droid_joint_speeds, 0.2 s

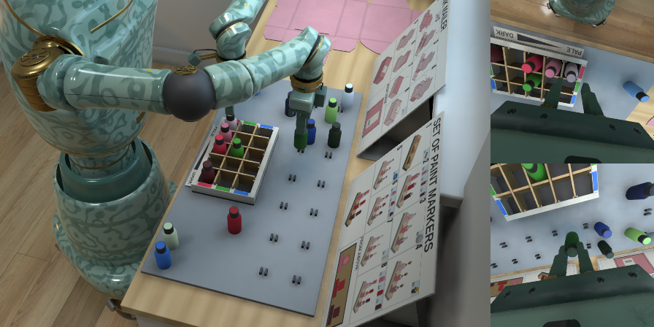R joints 116 10 -105 73 133 -97 90, 589 -31 138, 0 1 -100, 0 100 1, 20. L joints 113 18 -100 117 122 -95 127, 405 23 114, 0 -1 -100, 0 100 -1, 36. Torso joints 197. Base. Camera 718 -927 983, -19 65 -74, 96 28 -1

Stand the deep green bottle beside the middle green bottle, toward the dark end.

[0.34, 0.48, -0.01, 0.94, 0.11, 0.01, 0.41, 0.86, 0.03, 0.81, -0.08, 0.47, -0.06, -0.03, -0.33, 0.68, 0.000, 0.000, 0.000, 0.00]
